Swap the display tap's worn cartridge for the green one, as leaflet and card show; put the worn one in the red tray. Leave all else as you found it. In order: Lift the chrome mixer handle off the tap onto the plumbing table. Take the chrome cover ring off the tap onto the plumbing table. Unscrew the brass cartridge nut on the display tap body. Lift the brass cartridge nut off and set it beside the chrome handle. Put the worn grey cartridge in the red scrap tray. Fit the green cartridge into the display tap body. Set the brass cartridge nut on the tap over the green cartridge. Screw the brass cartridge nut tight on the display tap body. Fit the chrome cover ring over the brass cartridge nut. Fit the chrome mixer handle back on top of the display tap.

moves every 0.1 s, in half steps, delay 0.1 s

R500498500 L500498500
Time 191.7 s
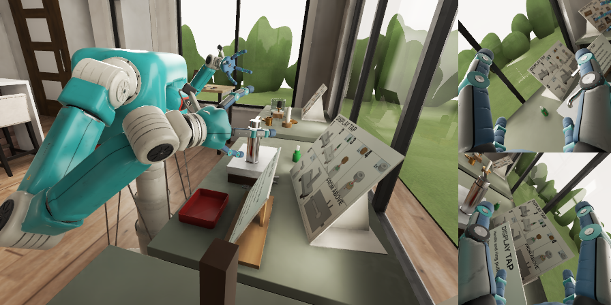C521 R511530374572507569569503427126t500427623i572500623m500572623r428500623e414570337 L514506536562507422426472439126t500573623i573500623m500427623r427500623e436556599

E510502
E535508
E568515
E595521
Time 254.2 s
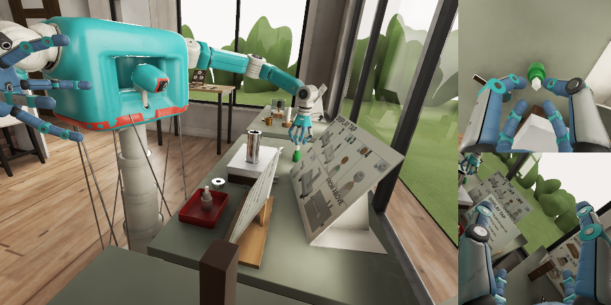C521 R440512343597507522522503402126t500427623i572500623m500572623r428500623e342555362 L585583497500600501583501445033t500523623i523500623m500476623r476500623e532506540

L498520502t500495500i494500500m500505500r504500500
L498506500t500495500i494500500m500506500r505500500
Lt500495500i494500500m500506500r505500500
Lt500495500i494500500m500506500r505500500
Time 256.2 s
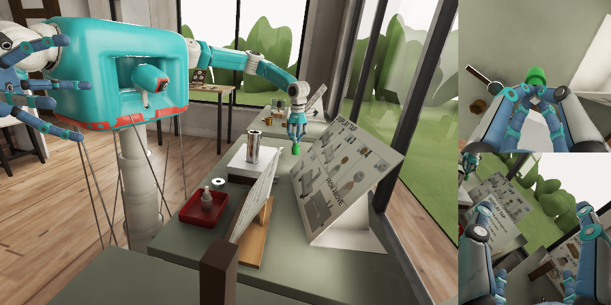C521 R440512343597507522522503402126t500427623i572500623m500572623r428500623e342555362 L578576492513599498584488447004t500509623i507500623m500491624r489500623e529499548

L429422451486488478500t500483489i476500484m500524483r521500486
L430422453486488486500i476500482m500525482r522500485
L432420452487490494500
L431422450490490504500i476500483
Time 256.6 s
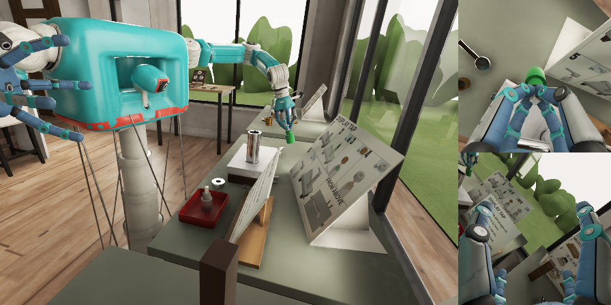C521 R440512343597507522522503402126t500427623i572500623m500572623r428500623e342556362 L563558481530595490584469457004t500508623i507500623m500491623r490500622e526490554

L431424450494488513500
L429428447499488520500
L426436445504490526500
L422446442509490529500
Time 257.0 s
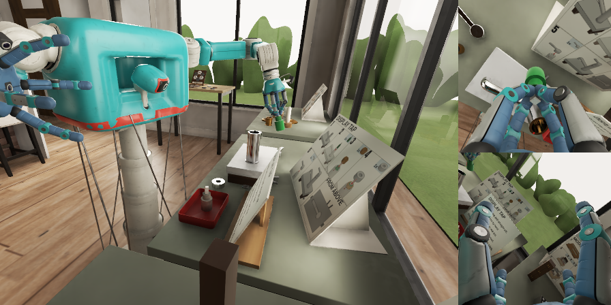C521 R440512343597507522522503402126t500427623i572500623m500572623r428500623e342556362 L548542470524596488590473465004t500508623i507500623m500491623r490500622e529486548

L421460440513492530500e528492412
L433486448512494524500e522498422
L450510464511496516500
L473518482508498509500
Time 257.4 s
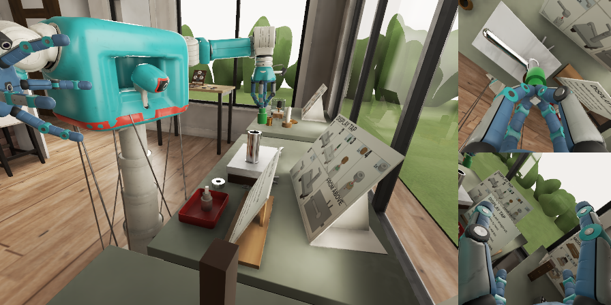C521 R440512342597507522522503402126t500427623i572500623m500572623r428500623e342555362 L531534458504600497595495470004t500508623i507500623m500491623r490500622e534484532

L491514495t500487492i482500489m501518489r515500491
L498508500m501518489
L498502502498500500500m501519489
L500500502m501519489
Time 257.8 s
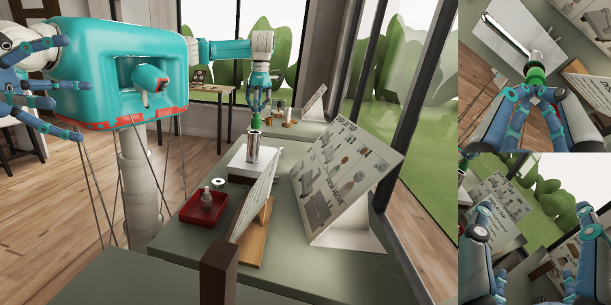C521 R440512343597507522522503402126t500427623i572500623m500572623r428500623e342555362 L527538456500600501596500471004t500509623i507500623m500491624r489500623e535486527

hold
hold
hold
L498500502500498502500
L497502505503498504500
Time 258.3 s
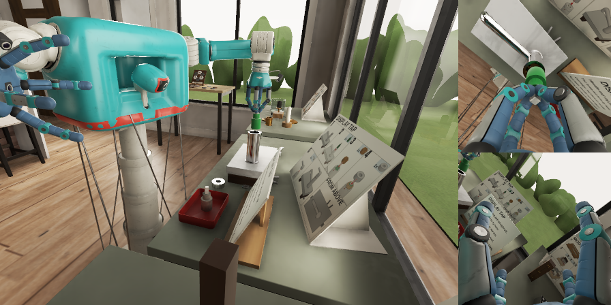C521 R440512343597507522522503402126t500427623i572500623m500572623r428500623e342555362 L527538456500600500596500471004t500508623i507500623m500491624r489500623e535486528

L499506504503498504500m501519488
L498508502
L498508502
L498508500m501519488
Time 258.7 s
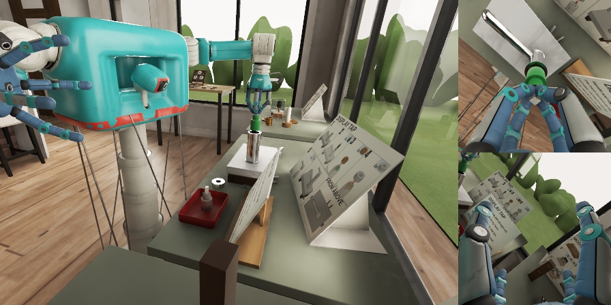C521 R440512343597507522522503402126t500427623i572500623m500572623r428500623e342555362 L527540457498600501596503472004t500508623i507500623m500491624r489500623e535487528

L498508500m501519488
L498508500m501519488
L500508500m501519488
L500508500m501519488
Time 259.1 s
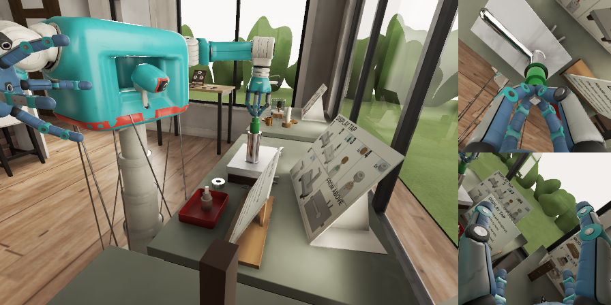C521 R440512343597507522522503402126t500427623i572500623m500572623r428500623e342555362 L527542457498600501596503472004t500508623i507500623m500491624r489500623e535489528

L498508502m501519488
L498510502m502519488
L500508500m502519488
L500508500m502519488
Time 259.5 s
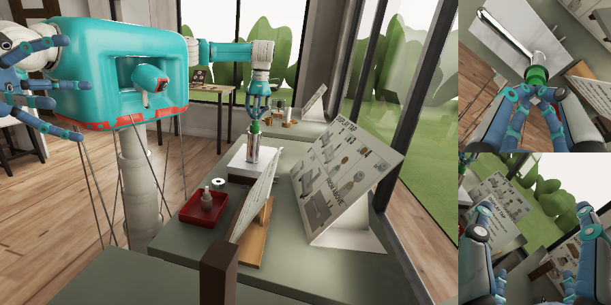C521 R440512343597507522522503402126t500427623i572500623m500572623r428500623e342555362 L527545457498600501596503472004t500508623i507500623m500491624r489500623e535490528

L498508500m502519488
L498508500m502519488
L498508500m502519488
L498510502m502519488
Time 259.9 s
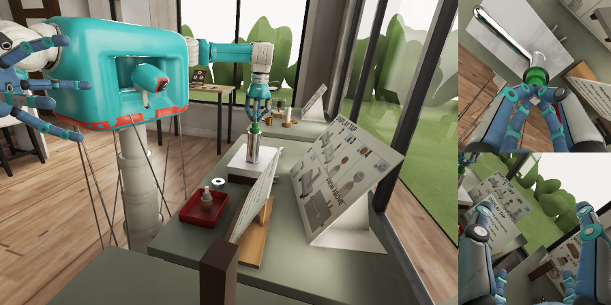C521 R440512343597507522522503402126t500427623i572500623m500572623r428500623e342555362 L527547457498600501596503472004t500508623i507500623m500491624r489500623e535491528

L500510502m502519488
L500508500m502519488
L498508500m502519488
L498508500m502519488
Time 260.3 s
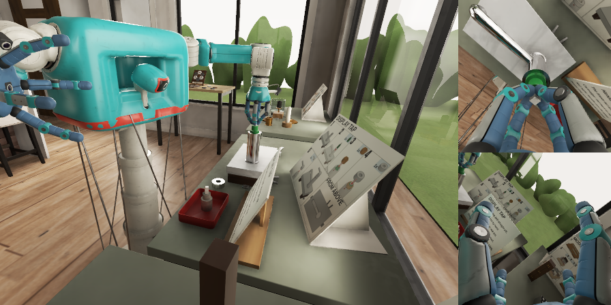C521 R440512343597507522522503402126t500427623i572500623m500572623r428500623e342555362 L527550457498600501596503472004t500508623i507500623m500491624r489500623e536492528

L498508500t501487492m502519488
L500508500t501487492m502519488
L500508502t501487492m502519488
L498508502t501487492m502519488
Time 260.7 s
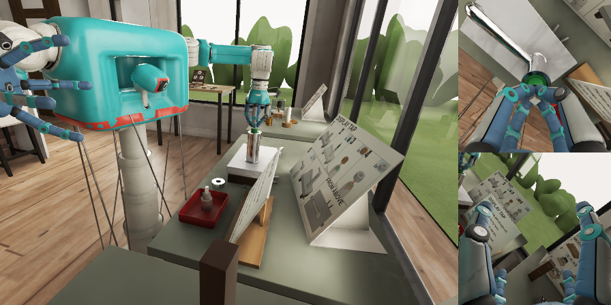C521 R440512343597507522522503402126t500427623i572500623m500572623r428500623e342555362 L527552456498600501596503472004t500509623i507500623m500491624r489500623e536494528

L498504500t501487492m502519488
L498502500t501486492i481500488m502520488r516500491
Lt501485491i478500486m502522486r518500489
Lt501483489i476500483m502524483r520500486
L500498500t501483489m502525483r521500486
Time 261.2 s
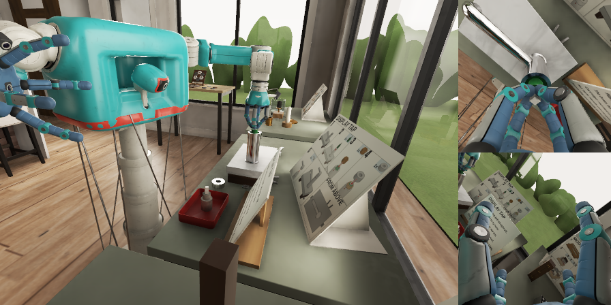C521 R440512343597507522522503402126t500427623i572500623m500572623r428500623e342555362 L527553457498600501596502472004t500508623i507500623m500491624r489500622e536494528

Li476500482m502525482
Lt501483489m502525483
Lt501483489m502525483
Lt501483489i477500484m502524484r520500487
Lt500492495i488500493m501512493r510500494
L498500502t500501500i500500501m500500501r500500501
Lt500502500i502500500m500498500r499500500
Lt500503500i503500500m500497500r497500500
Lt500503500i503500499m500497499r497500499
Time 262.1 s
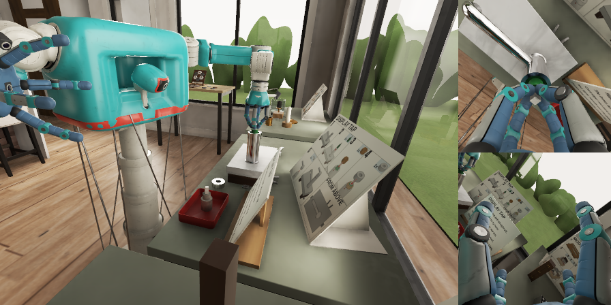C521 R440512343597507522522503402126t500427623i572500623m500572623r428500623e342555362 L527553456498600501596503472007t500510624i509500624m500489624r488500623e536494528

Lt500509500i511500499m500491499r491500500
L498492500t500512500i514500500m500488500r486500501
L498482500m500489500r489500501
L500472500m500493500r495500500
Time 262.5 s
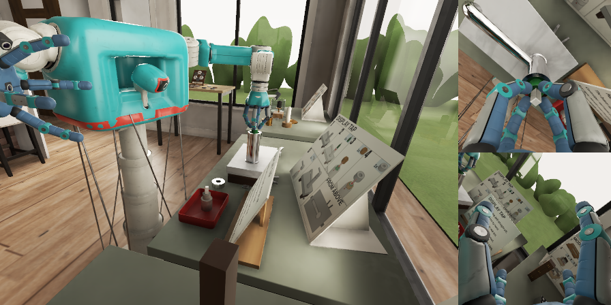C521 R440512343597507522522503402126t500427623i572500623m500572623r428500623e342555362 L527553457497600501596503472022t500518623i516500623m500483623r481500623e536494528

L500464500t500500499i501500500m500499500r502500500
L505462517495498495500t500507500i508500500m500492500r494500500
L511466545490496485500t500509500i509500500m500491500r492500500
L518480576484496476500
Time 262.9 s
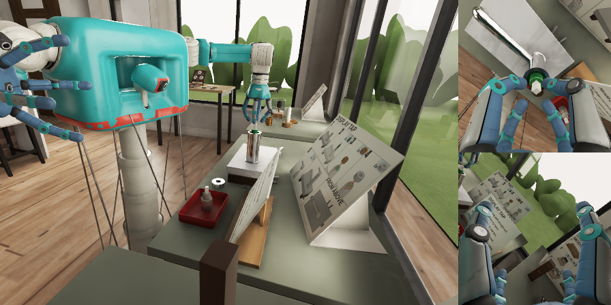C521 R440512342597507522522503402126t500427623i572500623m500572623r428500623e342555362 L528547458499600500596501473034t500524623i523500623m500476623r476500623e535491530

L526494597483496468500
L527506605486494464500
L527518605490492465500
L526532601496492472500
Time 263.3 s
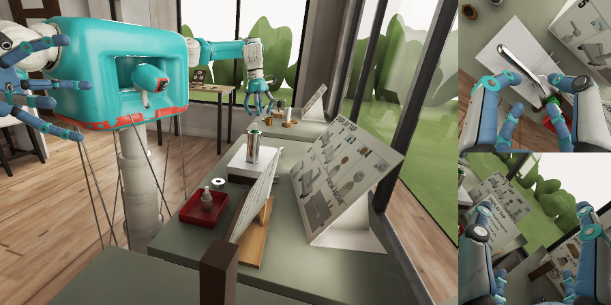C521 R440512343597507522522503402126t500427623i572500623m500572623r428500623e342555362 L533545477522597489594476478050t500532623i532500623m500468623r468500623e525485555

L526544597501490480500
L525558589506490489500
L523570581508490499500
L522578571508490509500
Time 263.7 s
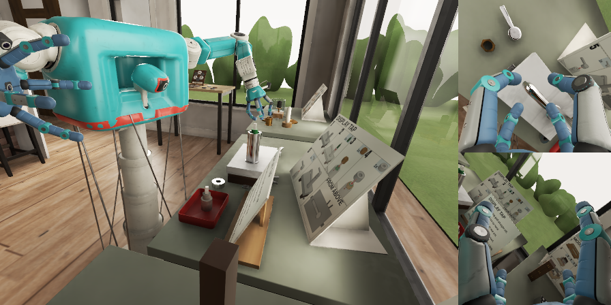C521 R440512343597507522522503402126t500427623i572500623m500572623r428500623e342555362 L540555498538592491591461484051t500532623i532500623m500468623r468500623e512480570

L521584566509490519500
L520590562506492527500
L520590560505494532500e513526494
L517586556503494534500e518532487
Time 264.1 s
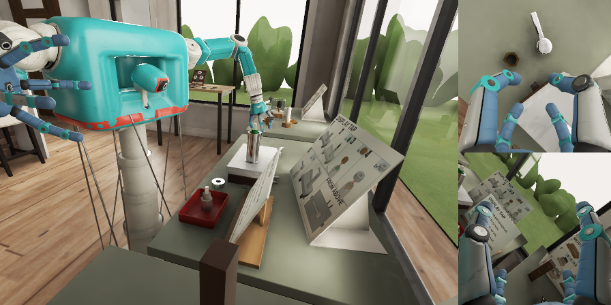C521 R440512343597507522522503402126t500427623i572500623m500572623r428500623e342555362 L544574513526597499596474489051t500532623i532500623m500468623r468500623e511484572

L516582550501494534500e520542485
L512566537500496526500e518538485
L505542521500498514500
L501520508
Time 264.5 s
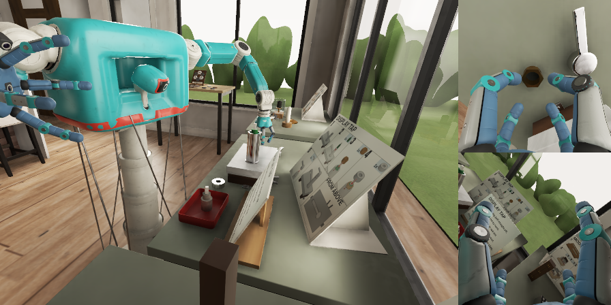C521 R440512343597507522522503402126t500427623i572500623m500572623r428500623e342556362 L547593524502600500600498493051t500532623i532500623m500468623r468500623e515492569

L498506502500500502500
hold
L500498500
hold
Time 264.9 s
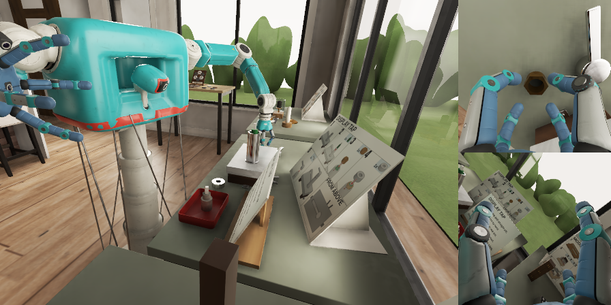C521 R440512343597507522522503402126t500427623i572500623m500572623r428500623e342556362 L547596525499600500600501493051t500532623i532500623m500468623r468500623e516494568

hold
hold
L502496500
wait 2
L500500500
L498514498
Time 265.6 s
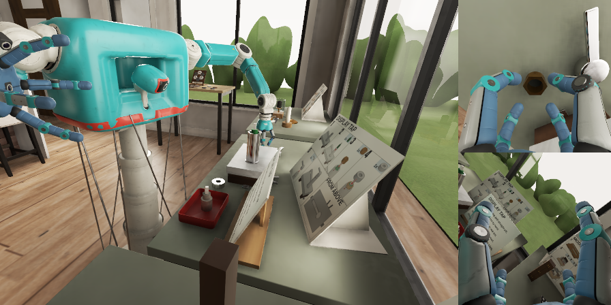C521 R440512343597507522522503402126t500427623i572500623m500572623r428500623e342556362 L548596525500600500600501493051t500532623i532500623m500468623r468500623e516494568

L495528497500502498500t500496500i495500500m500504500r504500500
L496532499t500495500i494500500m500505500r505500500
L498526500t500495500m500505500r505500500
L498516500t500495500i494500500m500505500r505500500
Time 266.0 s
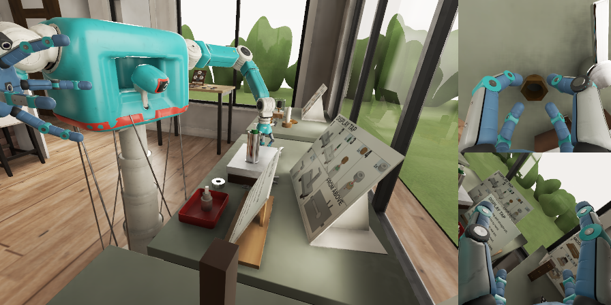C521 R440512343597507522522503402126t500427623i572500623m500572623r428500623e342556362 L547601524500600500600500492046t500529623i529500623m500470623r470500623e517497567

Lt500495500i494500500m500505500r505500500
Lt500495500i494500500m500505500r505500500
Lt500495500i494500500m500505500r505500500
Lt500500499i499500500m500505500r505500500
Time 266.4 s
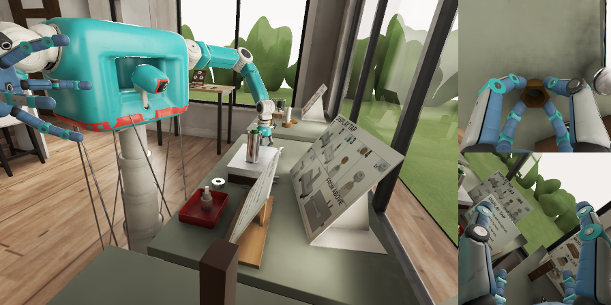C521 R440512343597507522522503402126t500427623i572500623m500572623r428500623e342556362 L547603524500600500600500492035t500524623i523500624m500476623r476500623e517499567

Lt500498500i497500499m500501500r501500500
Lt500487494i481500491m500517492r517500492
Lt500476487i467500479m500530481r531500481
Lt500477487i467500479m500531481r531500481
Lt500478488i468500480m500529482
